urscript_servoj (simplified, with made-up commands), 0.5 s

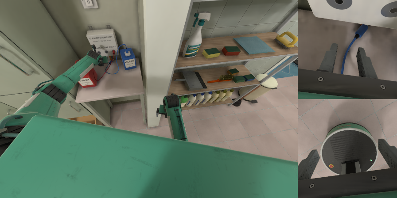R joints 1 -8 -24 109 -7 -113 22, 420 -55 880, 0 0 -100, 0 -100 0, 110. L joints 47 43 -46 60 -143 47 34, 798 537 953, 63 21 -75, 31 -95 -1, 36. Torso joints 800. Base. Camera 122 15 1575, 51 9 -85, 18 -98 0
right: servoj([0.0136, -0.1335, -0.4248, 1.9016, -0.1264, -1.9656, 0.3807])
right: rq_move(0)
left: servoj([0.8146, 0.7589, -0.8076, 1.0446, -2.4986, 0.8228, 0.5900])
left: rq_move(171)
set_torso([0.800])
set_base([0.000, 0.000, 0.0000])

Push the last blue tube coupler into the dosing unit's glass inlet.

left: servoj([0.7976, 0.7271, -0.8112, 0.9793, -2.4996, 0.7625, 0.5785])
set_base([0.000, 0.000, 0.0001])
